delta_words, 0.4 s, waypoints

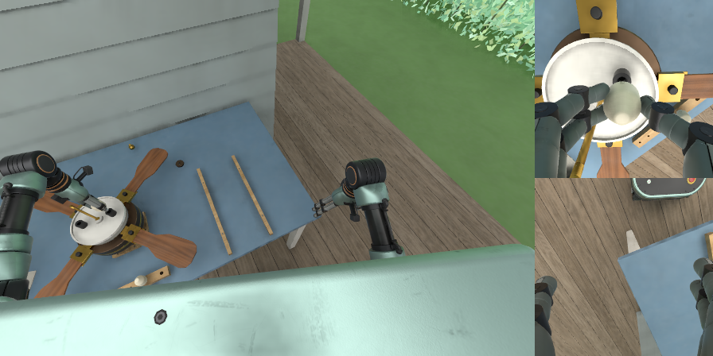R 238 670 265, 0 100 0, -99 0 -10, 126, tips 0 -75 146, 12 74 147, -12 74 147. L -574 660 275, 0 100 -1, 91 0 -40, 25, tips 0 21 145, 12 -21 146, -12 -20 146. Base. Camera 916, 0 87 50, 100 0 0

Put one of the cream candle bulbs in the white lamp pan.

R right 0t500500500i500500500m500500500 L left 1 down 11 away 1 close 15t500487495i500512496m500510497 B500500500
